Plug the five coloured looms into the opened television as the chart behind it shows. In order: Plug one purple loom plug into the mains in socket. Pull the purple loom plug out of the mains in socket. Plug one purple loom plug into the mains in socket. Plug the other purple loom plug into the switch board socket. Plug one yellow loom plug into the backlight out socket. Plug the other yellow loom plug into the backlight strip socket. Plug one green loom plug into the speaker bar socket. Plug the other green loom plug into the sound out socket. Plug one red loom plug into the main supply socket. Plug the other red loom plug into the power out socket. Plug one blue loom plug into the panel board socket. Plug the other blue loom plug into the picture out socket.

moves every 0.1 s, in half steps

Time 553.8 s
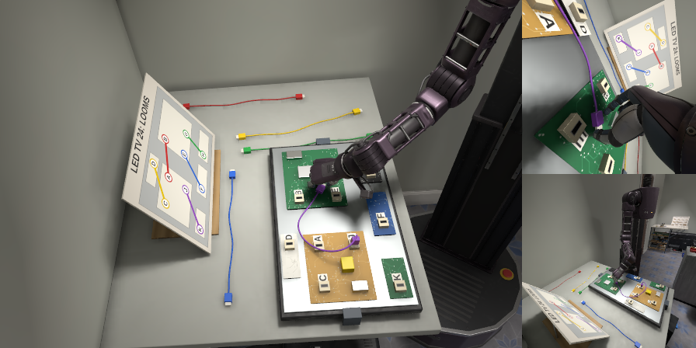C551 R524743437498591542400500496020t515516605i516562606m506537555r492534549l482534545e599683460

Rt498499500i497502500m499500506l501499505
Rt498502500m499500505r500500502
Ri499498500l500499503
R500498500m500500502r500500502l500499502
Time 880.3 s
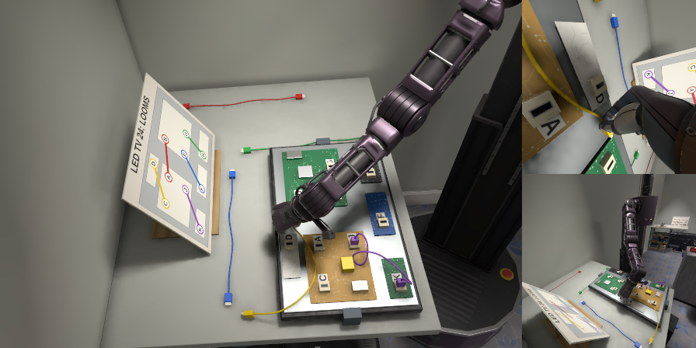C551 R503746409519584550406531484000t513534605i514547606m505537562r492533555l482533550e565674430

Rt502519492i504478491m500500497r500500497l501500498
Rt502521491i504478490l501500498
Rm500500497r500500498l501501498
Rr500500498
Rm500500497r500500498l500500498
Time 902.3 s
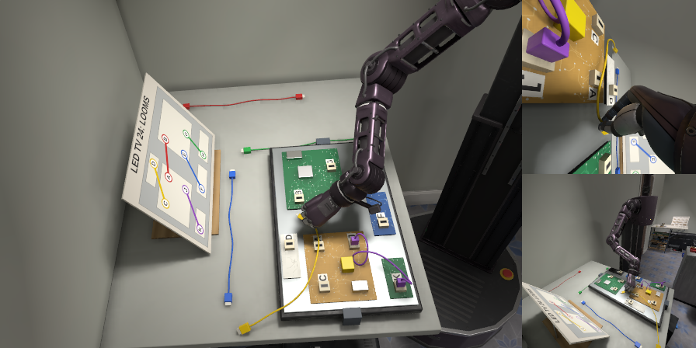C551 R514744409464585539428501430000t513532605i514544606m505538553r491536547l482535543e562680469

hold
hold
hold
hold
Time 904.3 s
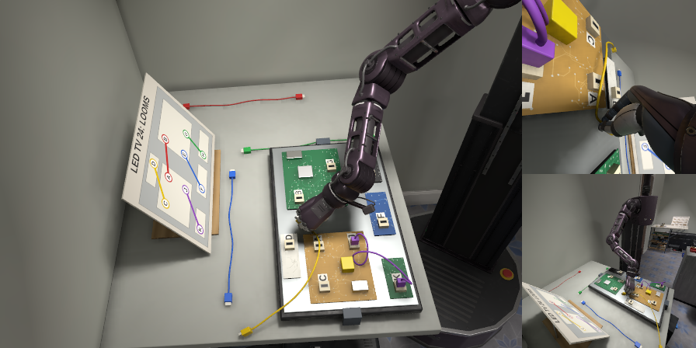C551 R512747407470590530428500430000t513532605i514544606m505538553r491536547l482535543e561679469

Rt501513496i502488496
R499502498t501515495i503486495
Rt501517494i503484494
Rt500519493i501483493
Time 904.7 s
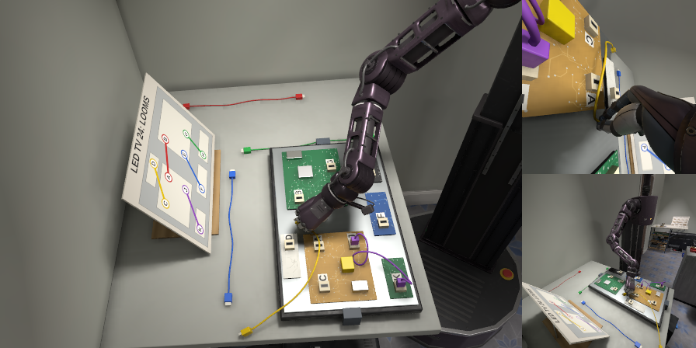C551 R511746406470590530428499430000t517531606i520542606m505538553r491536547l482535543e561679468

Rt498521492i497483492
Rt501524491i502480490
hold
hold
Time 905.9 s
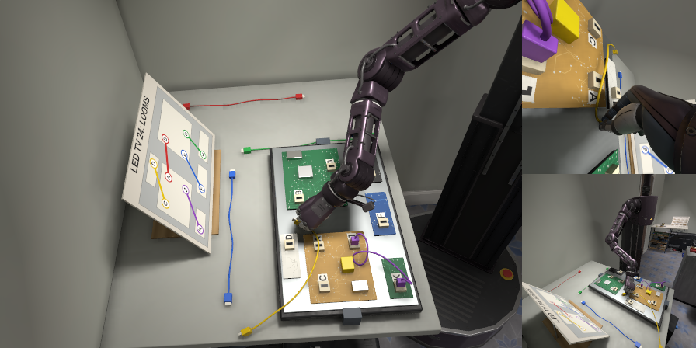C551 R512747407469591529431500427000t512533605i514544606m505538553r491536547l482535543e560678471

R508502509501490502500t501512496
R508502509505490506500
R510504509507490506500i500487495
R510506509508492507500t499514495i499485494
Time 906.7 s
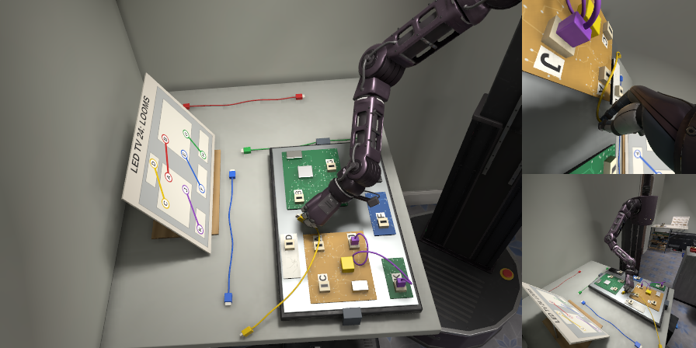C551 R514747410459585531439499421000t513533606i515544606m505538553r491536547l482535543e561679474

Ri503478490
R502502501t502522491
hold
hold
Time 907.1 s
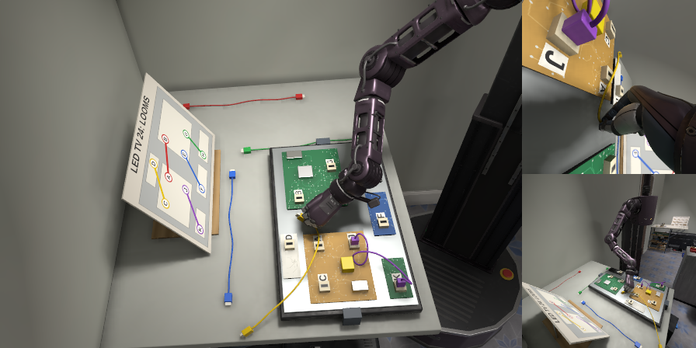C551 R514747411457584533439500421000t512533606i514544606m505538553r491536547l482535543e562679474

hold
R502500501t502519492i503482492
R502498501t501507496i501495497m500499504r500500501l500500501
Rt500492499i499510500m500500506r501498506l501499505
Rt500487499i498515499m500498507r501498507l501498506
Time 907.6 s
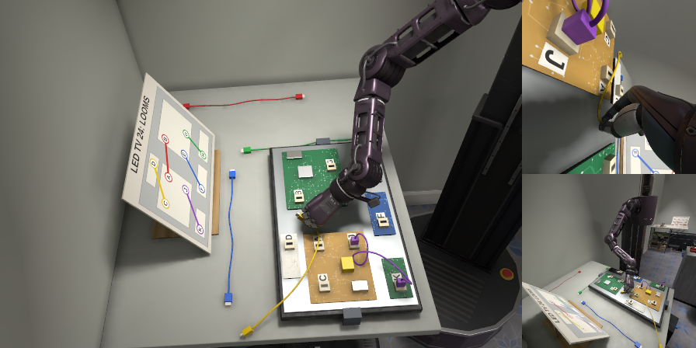C551 R514747411457584533439500421000t512532605i514545605m505537556r491535549l482534544e562679474

Rt500485499i498517499m500499506
Rt500490500i499511500r500500504l500499503
Rt500496500i500504500
R500498500l500500501
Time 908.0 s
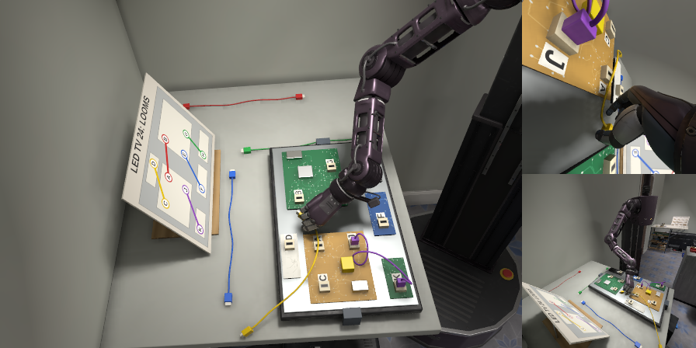C551 R514747411457584533439500421018t512518604i513561605m505536562r492534555l482532550e562679474

R500494500t500501500i500499500
R502490499501500502500
R505480497503498503500
R507470496505494506500
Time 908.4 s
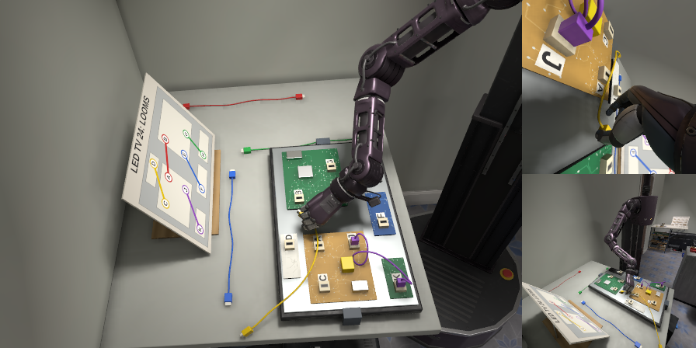C551 R515745411456583533439500420017t513519604i513560605m505536562r492534556l482533550e561678474

R509464497507492511500
R511466497509490513500
R510472495507490511500
R507482496506494508500
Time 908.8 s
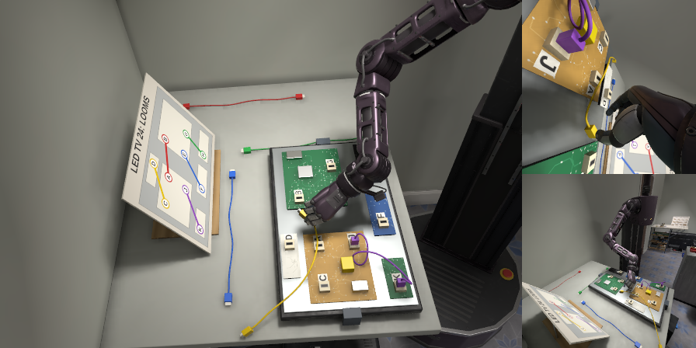C551 R516738410448578534445500417017t513519604i513560605m505536562r492534556l482533550e560677476

R505490497
R502496499
hold
hold
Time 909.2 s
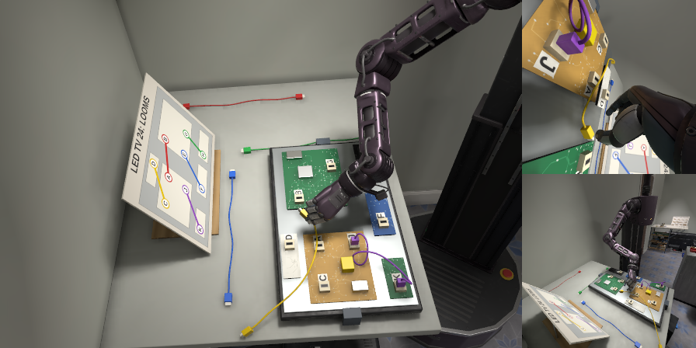C551 R516737410446577535445500416017t513519604i513560605m505536562r492534556l482533550e560677476

hold
hold
hold
hold
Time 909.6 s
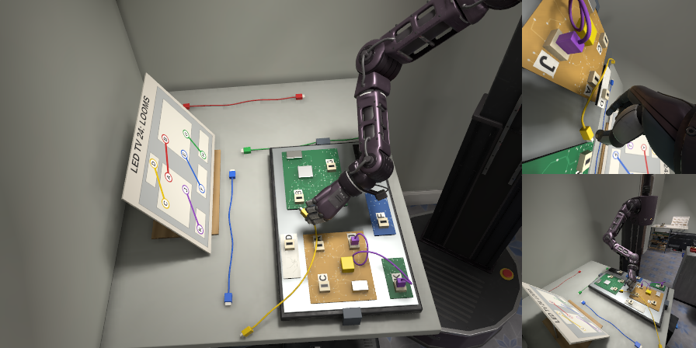C551 R516737410446577535445500416017t513519604i513560605m505536562r492534556l482533550e560677476

hold
hold
hold
hold
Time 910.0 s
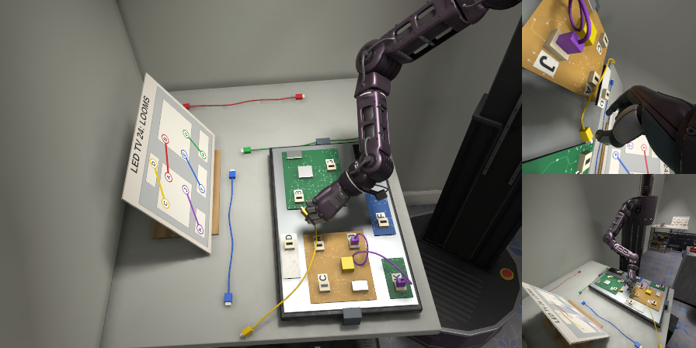C551 R516737410446577535445500416017t513519604i513560605m505536562r492534556l482533550e560677476

hold
hold
hold
hold
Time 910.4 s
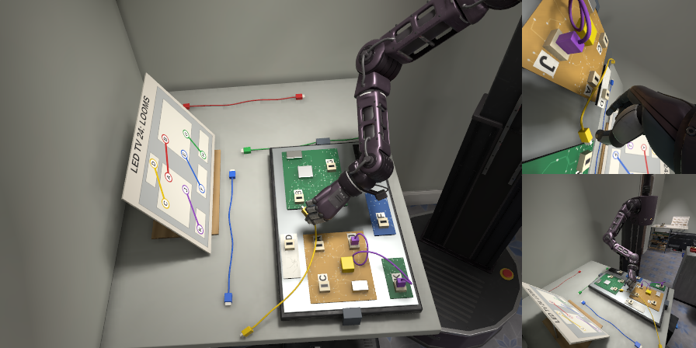C551 R516737410446577535445500416017t513519604i513560605m505536562r492534556l482533550e560677476

hold
hold
hold
hold
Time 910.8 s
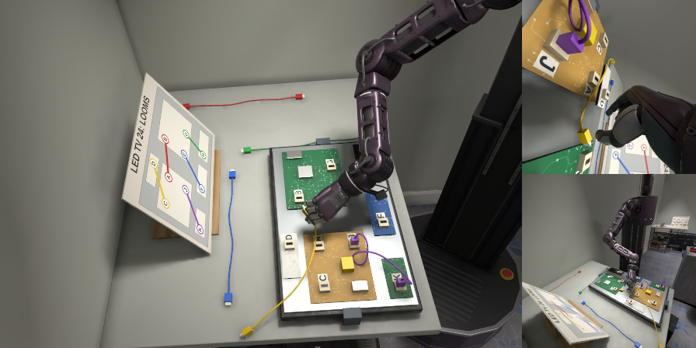C551 R516737410446577535445500416017t513519604i513560605m505536562r492534556l482533550e560677476

hold
hold
hold
R502500501500502500500t500502500i500498500
R501500502499506498500t501508499i501493499m500500499r500500498l500500499
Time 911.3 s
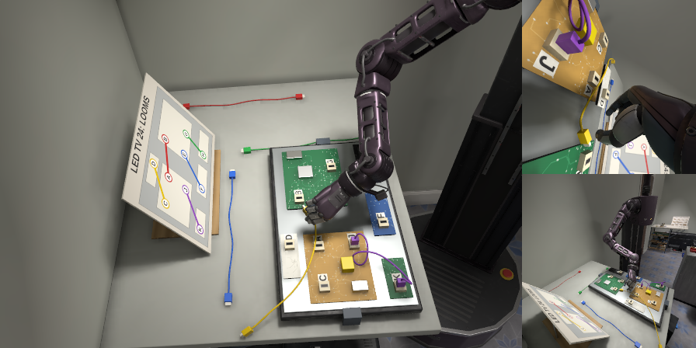C551 R516737410447577535445500417016t513520604i513560605m505536562r492534556l482533550e560677476

R501500504495514494500t500502500i500499500m500500501r499500500l501500500
R500500508492520493500t501508499i501492499m500500499r500500499l500500499
R499500510490526491500t500501500i500499500m500500501r500500501l500500501
R498502514489530488500t501508498i501492498m500500498r500500499l500501499
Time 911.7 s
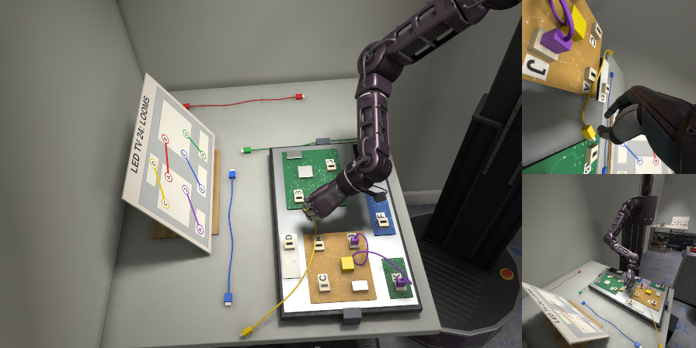C551 R516737412457582538432499426007t513526604i514554604m505536562r492534555l482533550e561678476

R498506514489530488500t499495501i499504501m500500501r500500501l500500501e501504496
R495514515490526491500e501504496
R494518513493518494500
R494524513497512497500
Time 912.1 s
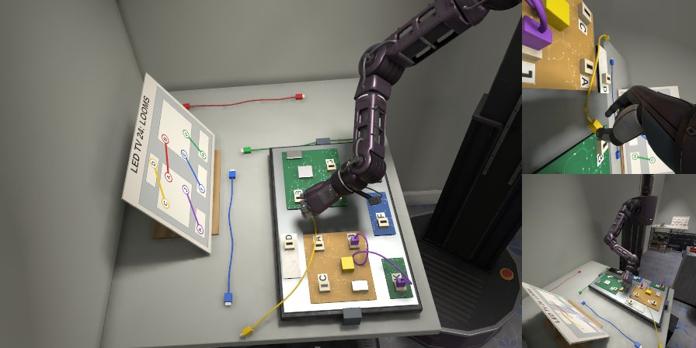C551 R515741415469587539421499438013t513522605i513557605m505536562r492534556l482533550e561679475

R495524511
R496520507
R498514506
R499508502
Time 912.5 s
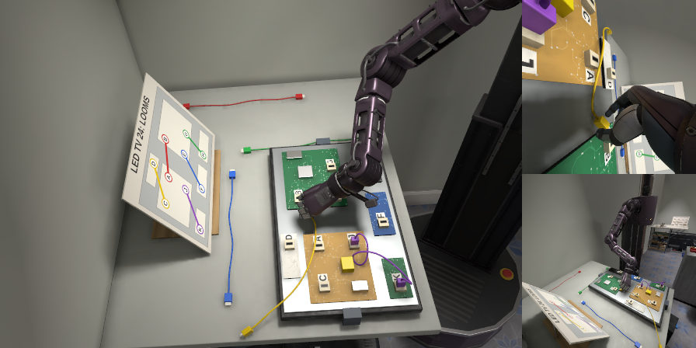C551 R514745417470587539420499440013t512521605i513558605m505536562r492534556l482533550e563680474

hold
R502500501
hold
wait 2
R501502498t500506500i500495500
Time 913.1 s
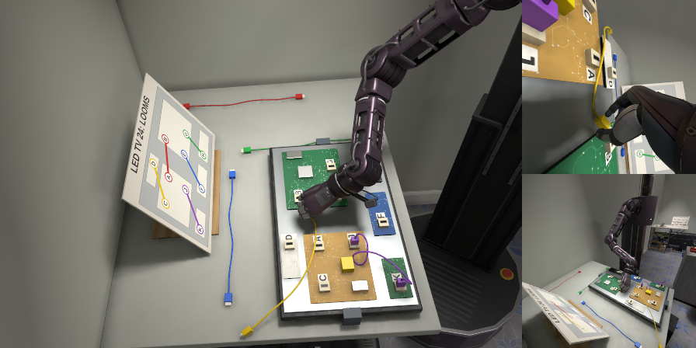C551 R514745417469587539420499440013t512521605i513558605m505536562r492534556l482533550e563680474

R499504498
Rt500506500i500494500
Rt500505500i500494500
Rt500505500i501494500
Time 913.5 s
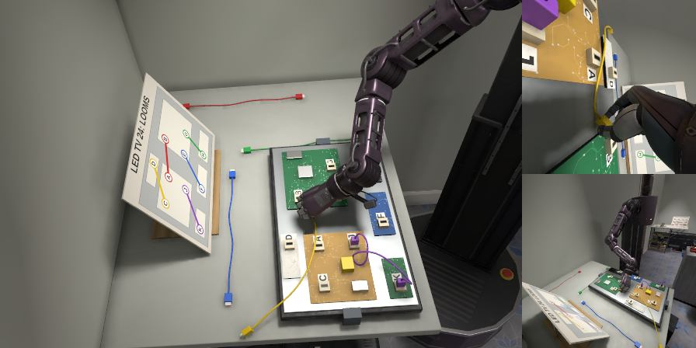C551 R514746417469587539420499440004t513527605i513552606m505536562r492534556l482533550e563680474

Rt500505500i501494500
Rt501504499i501495499
Rt501510496i502490496m500500498r500500498l500500498
Rt502516494i503484493m500500497l501500498
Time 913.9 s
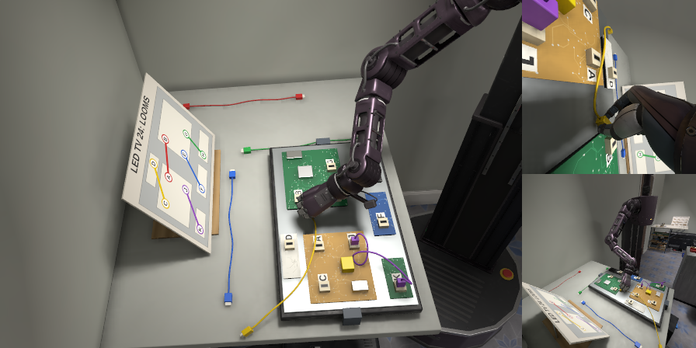C551 R514746417469587539420499440002t513528605i514549606m505536562r492534556l482533550e563680474

Rt502517493i503484493r500500497
Rt502517493i502483493m500500497l501501498
Rm500500497r500500498
Rt502517494r500500498l501500498
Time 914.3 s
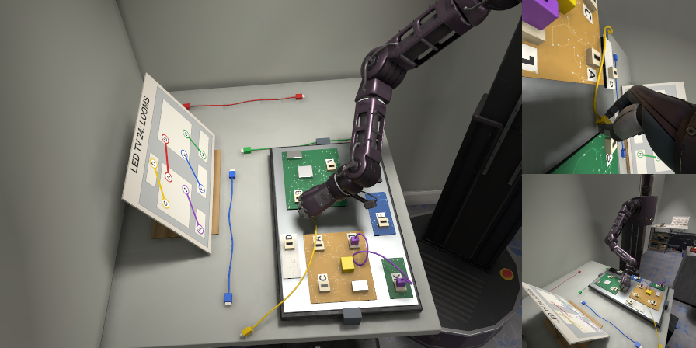C551 R514746417469587539420499440000t512529604i513548605m505536558r492534553l483533547e563680474

Rm500500497r500500498l500500498
hold
Rm500500497r500500498l500500498
hold
R502496499
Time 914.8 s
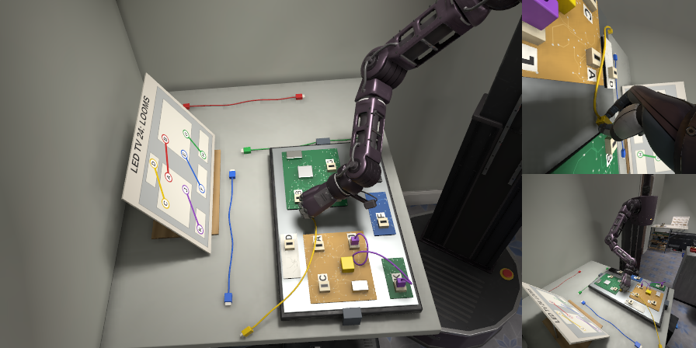C551 R514746417469587539420499440000t512529604i513548605m506536554r492534550l482533545e563680474

R503492497t503517494m500501498r500501498l500501499
R506488495501500496500
R506484493502502492500
R507482492505504485500
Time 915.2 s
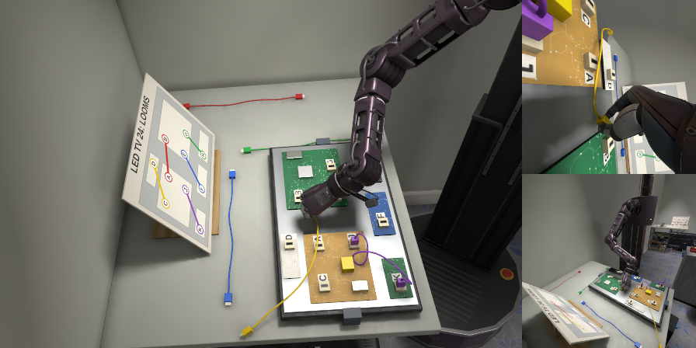C551 R515743416473587540420503440001t513529604i513548605m506537553r492535548l482534544e562680474

R509484490509506478500r499501499l500501499
R511488491511506470500
R512490489515506465500
R511494491515508463500
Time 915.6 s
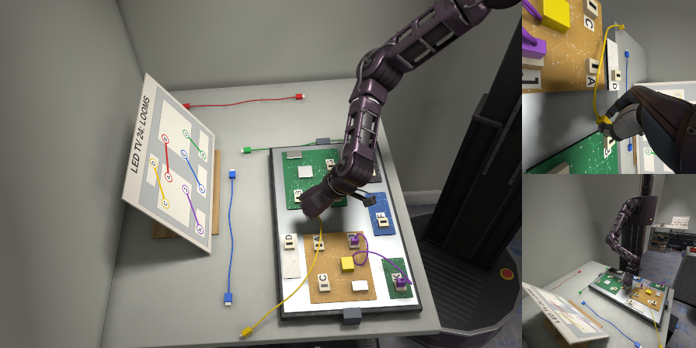C551 R517741414494587549421526445001t513529604i513548605m506537553r491535547l482535543e559678469

R514496489513508462500
R516498488513508462500e472474454
R516500488515508463500e459458450
R514502489515508463500e460454444
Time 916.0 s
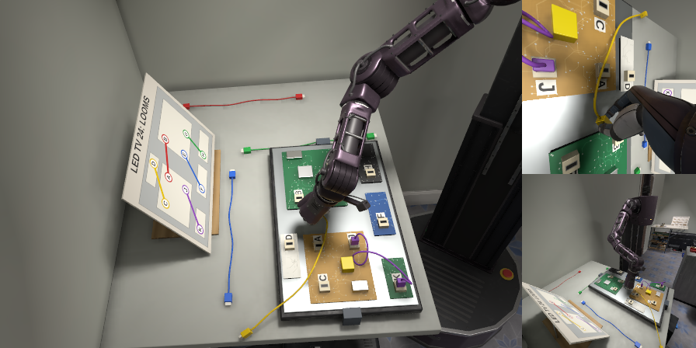C551 R521741413520579558428552454001t513529604i513548605m506537553r491535547l482535543e554673459

R516506490513508462500e474462440
R516508490512508466500e488472436
R514510489511506472500e501484435
R511512491508504481500e507494448
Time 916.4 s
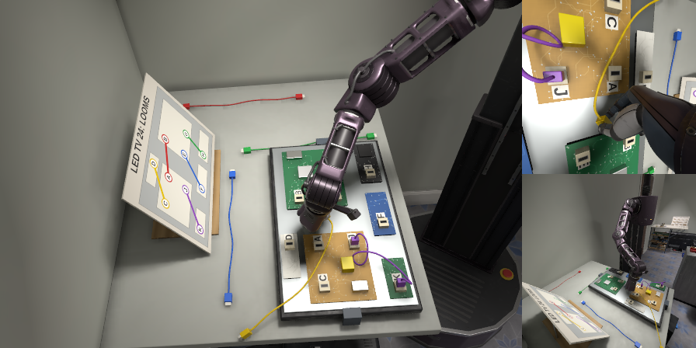C551 R524743411539567562440570462001t513529604i513548605m506537553r491535547l482535543e551667446

R509512497503502489500e507498464
R506510500502502494500e507498477
R504508501e503496484
R502506501e500498492
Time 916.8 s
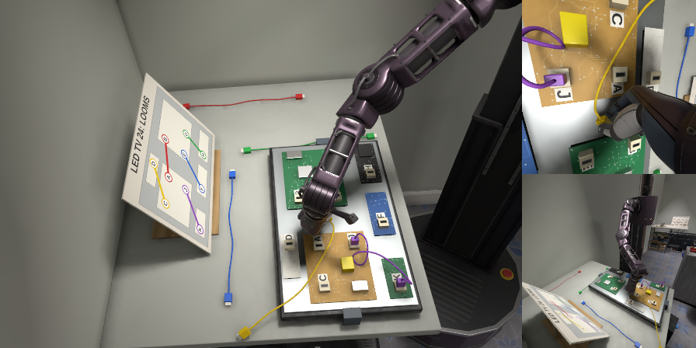C551 R525745411543565563442573464001t513529604i513548605m506537553r491535547l482535543e552667440

hold
hold
hold
hold
hold
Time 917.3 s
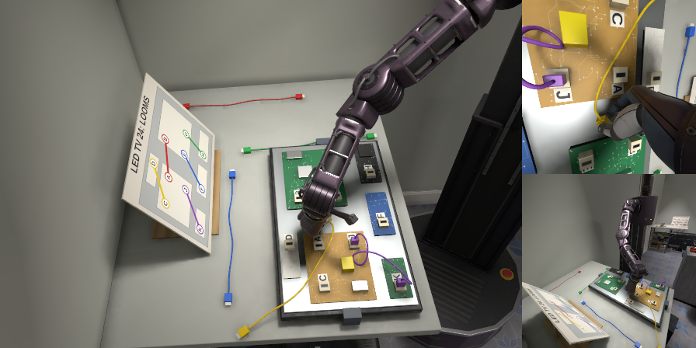C551 R525745410543565563442573464001t513529604i513548605m506537553r491535547l482535543e552666440

R497498497494500513500t501509497i501491497
R491500495487500523500t499500500i500499500e481494549
R492502498481500530500t500498500i500502500e478492560
R496502499481500528500t500496500i500504500
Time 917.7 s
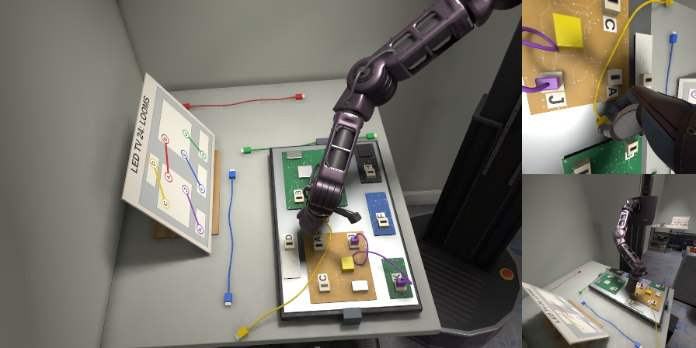C551 R522746409533575557433562458003t512527605i513549606m506537553r491535547l482535543e549666448

R499498498481500528500t501495500i500507500m500500502r500500501l500500501
R501498498483500530500t500495500i499508500m500498503r500499504l500500503
R502498499483500530500t500497500i499509500m500499506r500499503l501498504
R502498499483500528500t500499500i499508500m500500503r500499505l500499503
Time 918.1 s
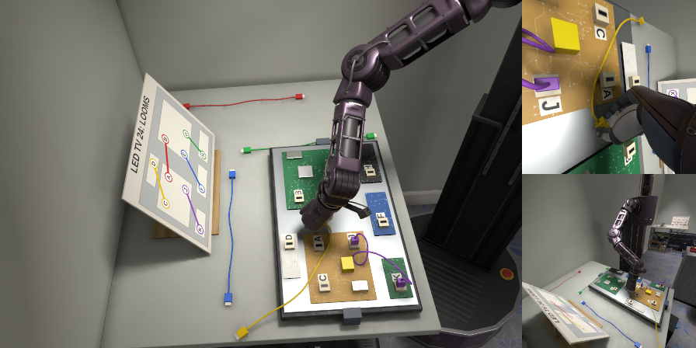C551 R522746409516587547423541451010t513522605i513554605m506536556r491535550l482535546e548665457

R502498501488500517500i499506500m500500503r500499504l501498503
R502498501t500501500m500500502r500500504
R502494501i499502501m500500505r500500502l501499502
R502486501i500499501r500500502
